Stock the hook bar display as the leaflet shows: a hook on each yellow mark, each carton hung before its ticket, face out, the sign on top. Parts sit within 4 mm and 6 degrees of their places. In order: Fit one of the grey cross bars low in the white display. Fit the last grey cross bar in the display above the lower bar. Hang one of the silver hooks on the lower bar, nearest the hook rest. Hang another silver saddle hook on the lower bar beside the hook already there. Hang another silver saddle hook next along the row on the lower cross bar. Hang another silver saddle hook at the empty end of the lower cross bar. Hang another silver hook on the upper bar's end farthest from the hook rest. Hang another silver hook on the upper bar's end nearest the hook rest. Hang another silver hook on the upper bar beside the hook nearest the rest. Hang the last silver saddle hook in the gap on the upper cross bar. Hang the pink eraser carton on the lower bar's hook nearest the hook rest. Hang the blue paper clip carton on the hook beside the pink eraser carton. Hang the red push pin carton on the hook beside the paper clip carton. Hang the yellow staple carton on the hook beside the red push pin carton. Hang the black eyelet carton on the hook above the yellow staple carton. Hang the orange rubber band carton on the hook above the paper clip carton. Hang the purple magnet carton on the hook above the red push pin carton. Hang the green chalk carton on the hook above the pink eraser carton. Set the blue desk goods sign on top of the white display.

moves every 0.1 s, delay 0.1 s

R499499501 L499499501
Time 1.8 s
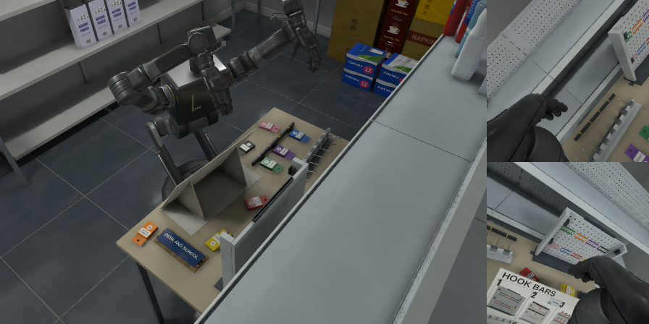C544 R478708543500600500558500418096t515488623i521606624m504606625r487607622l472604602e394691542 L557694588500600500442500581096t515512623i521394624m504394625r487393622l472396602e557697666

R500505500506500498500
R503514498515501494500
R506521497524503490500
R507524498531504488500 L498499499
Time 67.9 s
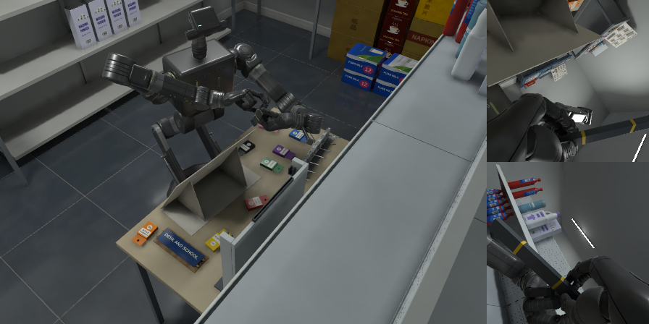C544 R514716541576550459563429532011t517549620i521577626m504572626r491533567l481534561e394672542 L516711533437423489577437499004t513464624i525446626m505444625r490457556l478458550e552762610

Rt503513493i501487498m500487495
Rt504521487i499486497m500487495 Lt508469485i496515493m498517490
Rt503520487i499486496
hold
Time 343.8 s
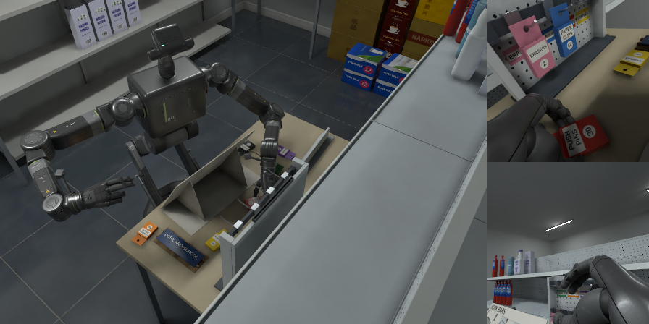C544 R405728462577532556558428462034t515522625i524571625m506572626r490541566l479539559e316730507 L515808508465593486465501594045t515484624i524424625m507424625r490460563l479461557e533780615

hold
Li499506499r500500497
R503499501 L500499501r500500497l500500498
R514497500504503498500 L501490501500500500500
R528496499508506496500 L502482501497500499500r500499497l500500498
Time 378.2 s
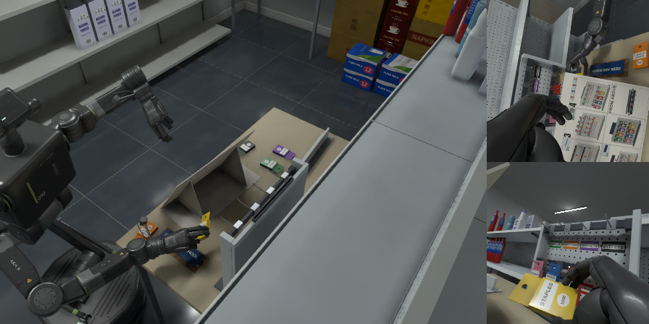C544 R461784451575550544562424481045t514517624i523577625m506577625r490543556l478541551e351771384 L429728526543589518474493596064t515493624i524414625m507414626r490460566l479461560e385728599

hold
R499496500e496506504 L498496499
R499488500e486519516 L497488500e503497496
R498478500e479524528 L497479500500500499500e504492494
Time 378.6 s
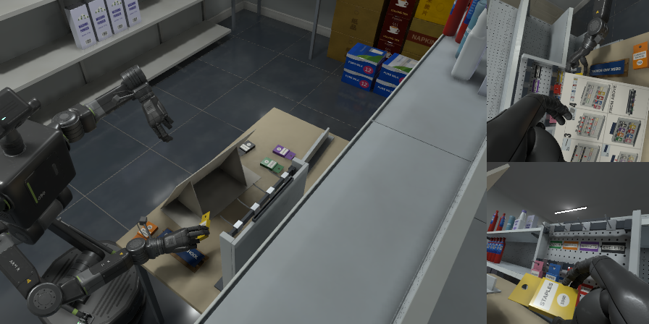C544 R462783451575550544562424481045t514517624i523577625m506577625r490543556l478541551e350772384 L428727526543589518474493596064t515493624i524414625m507414626r490460566l479461560e385728599

R498471499e479516532 L497473500e505487492
R498470498e484504529 L498470499e506484491
R499473498e489496526 L499472499e505483491
R499478499e491492523 L500477498e502483494
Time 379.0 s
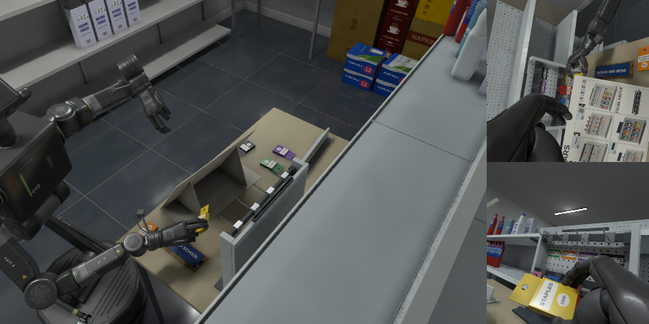C544 R461772451575550544562424481045t514517624i523577625m506577625r490543556l478541551e343778395 L428716527544588518474494596064t515493624i524414625m507414626r490460566l479461560e387723596

R499482499e492490522 L500481498e500484496
R499487500e492491522 L500486499e498487498
R499494500e494497517 L500494499500500501500e500495498
Re497502510 Le501501499
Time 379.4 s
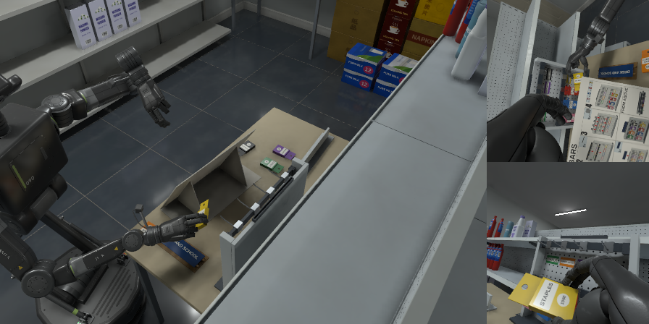C544 R461766451575550544562424481045t514517624i523577625m506577625r490543556l478541551e340774403 L428710526543588518474493596064t515493624i524414625m507414626r490460566l479461560e388717594

hold
hold
hold
R492502497497500498500
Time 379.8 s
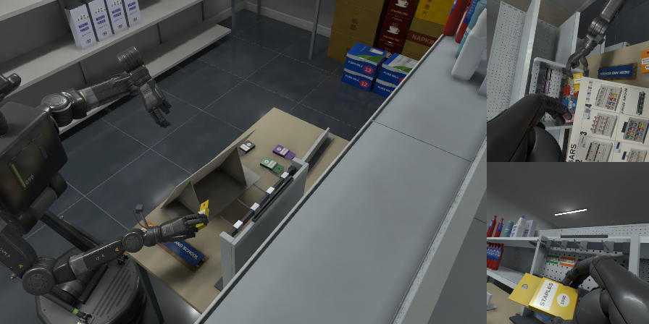C544 R461766451575550544562424481045t514517624i523577625m506577625r490543556l478541551e339774406 L429710526543589518474493596064t515493624i524414625m507414626r490460566l479461560e388717594

R485506494493500495500
R477511490489500493500
R472512487487500492500
R468514486485500493500 L498498499
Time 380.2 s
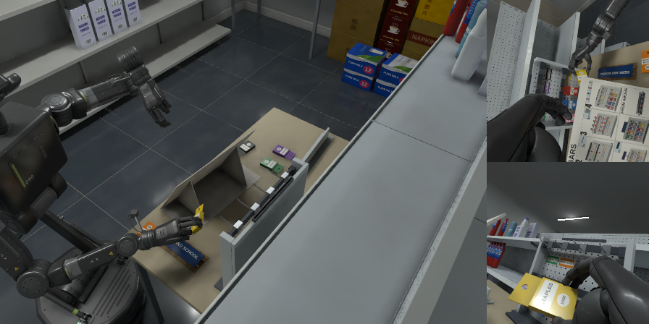C544 R455769448578549539557418490045t514517624i523577625m506577625r490543556l478541551e334777405 L429710526543589518474493596064t515493624i524414625m507414626r490460566l479461560e388717594

R467514485484500493500
R468512485484500493500
R470511486485499494500
R476508489488499495500
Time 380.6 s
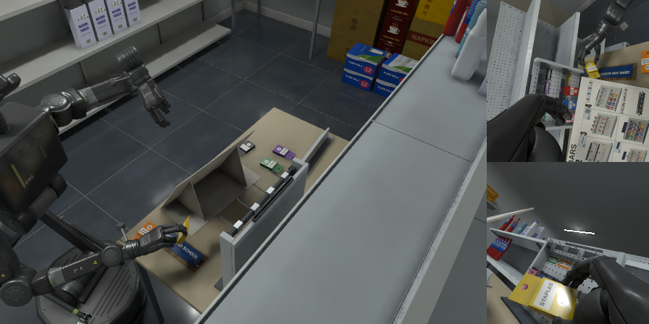C544 R443775442583549528549413508045t514517624i523577625m506577625r490543556l478541551e321783401 L428710526543589518474493596064t515493624i524414625m507414626r490460566l479461560e388717594

R483505492491499497500
R491502495495499498500
R496500498
hold
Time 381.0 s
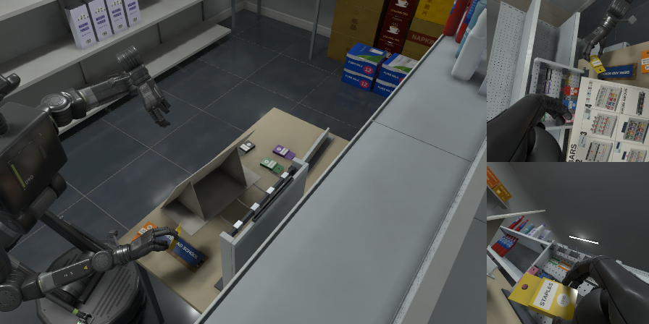C544 R437777439584548524545413518045t514517624i523577625m506577625r490543556l478541551e314783397 L428710526543589518474493596064t515493624i524414625m507414626r490460566l479461560e388717594

hold
hold
R506486501498499499500 L500502491503504496500
R512473503496497498500 L501505482505508493500
R518459504495496496500 L503508474508511491500
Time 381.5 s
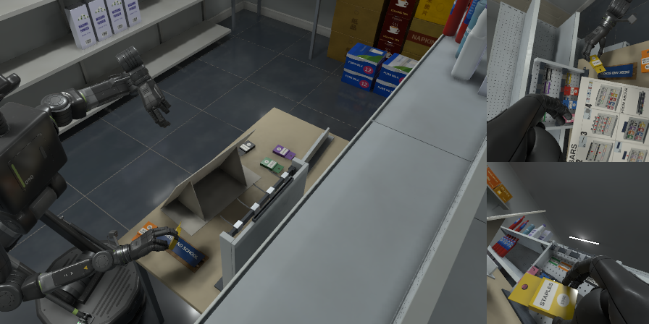C544 R438776440584548524545413519045t514517624i523577625m506577625r490543556l478541551e315783396 L429710526544588518476492597064t515493624i524414625m507414626r490460566l479461560e388718593

R521454504494495496500 L504510471509513489500
R521448504493495495500 L504511469509514488500
R519446502492495495500 L503511470509514488500
R516446500492496494500 L503511470509514488500
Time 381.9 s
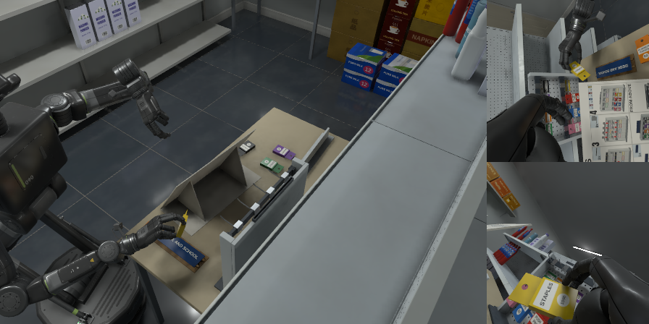C544 R446758442585546525538412529045t514517624i523577625m506577625r490543556l478541551e328770387 L431714515559578519491484598064t515493624i524414625m507414626r490460566l479461560e393720587

R514446497491497494500 L503511470509515488500
R510455497492497495500 L503511470509515488500
R507463496494498496500 L503510470510514488500
R504479497497499498500 L503511470510514488500
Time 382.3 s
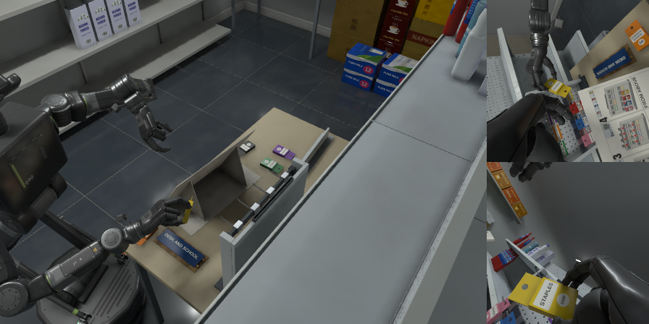C544 R453738441588542524530414541045t514517624i523577625m506577625r490543556l478541551e339753378 L434719503574565515506472596064t515493624i524414625m507414626r490460566l479461560e398722580

L503511470509515488500
R499498499 L504511471509515488500
L504511471509514488500
L504511471509514488500
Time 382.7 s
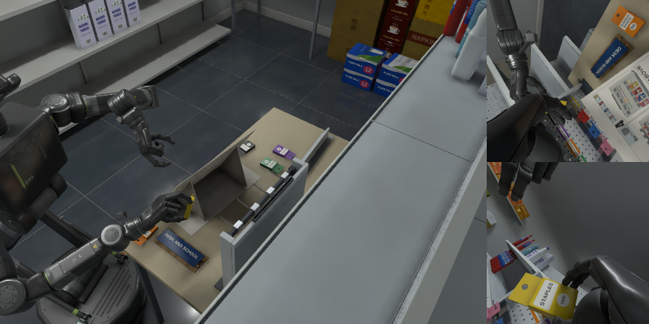C544 R454733440588541523528415544045t514517624i523577625m506577625r490543556l478541551e341748376 L436723491586551506519457588064t515493624i524414625m507414626r490460566l479461560e401724573

L504511471509515488500
L505511472510515488500
L505511472510514488500
L505511472509514488500
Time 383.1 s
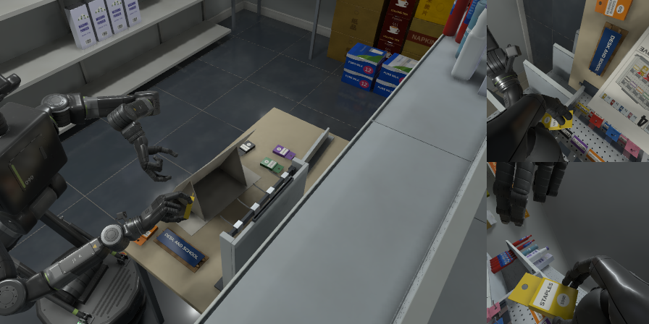C544 R454733440588541523528415544045t514517624i523577625m506577625r490543556l478541551e341748377 L438727479593536494527442577064t515493624i524414625m507414626r490460566l479461560e404727567

L505511471509515488500
L505511472509515488500
L505511472509515488500
L505511473509514488500
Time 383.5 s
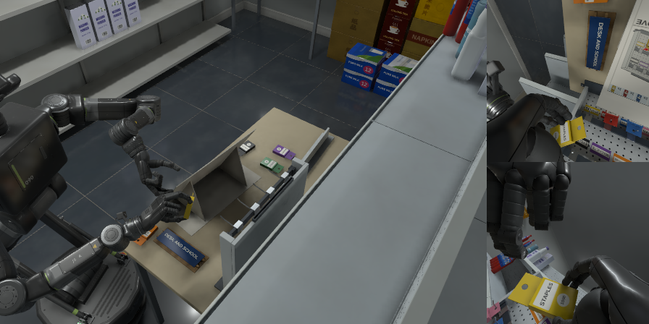C544 R454733440588541523528415544045t514517624i523577625m506577625r490543556l478541551e341748377 L441731467595522479530428563064t515493624i524414625m507414626r490460566l479461560e405728561

L506511474509514488500
L504509477508512490500
L503506482506509492500
L501503490503505496500
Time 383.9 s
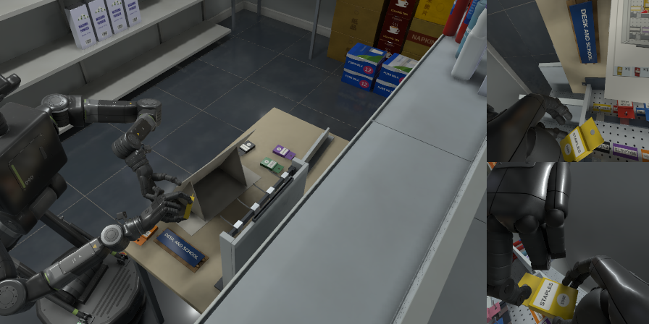C544 R454733440588541523528415544045t514517624i523577625m506577625r490543556l478541551e341748377 L444736456593510464528417548064t515493624i524414625m507414626r490460566l479461560e407729555

L500500496501503498500
hold
L499499501500500500500
hold
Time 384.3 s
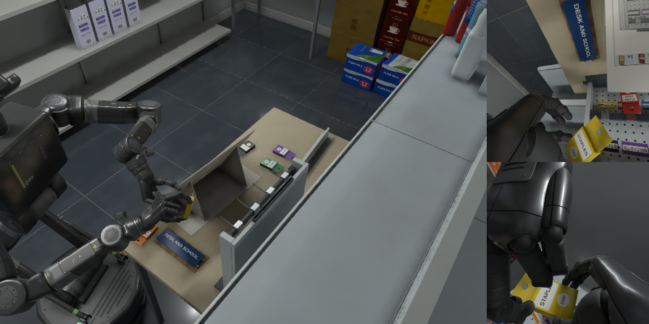C544 R454733440588541523528415544045t514517624i523577625m506577625r490543556l478541551e341748376 L444736453591508459527415544064t515493624i524414625m507414626r490460566l479461560e407729554

hold
hold
R499499501
hold
hold
R499498501
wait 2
L508500496499499501500
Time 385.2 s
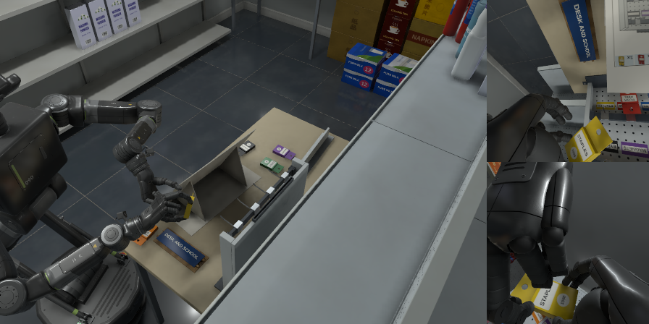C544 R454733441588541523528415544045t514517624i523577625m506577625r490543556l478541551e341748377 L444737453591508459527415544064t515493624i524414625m507414626r490460566l479461560e407729554

L516501492499499502500
R499499500 L519501490499499502500
L516501492499500501500
L514500494
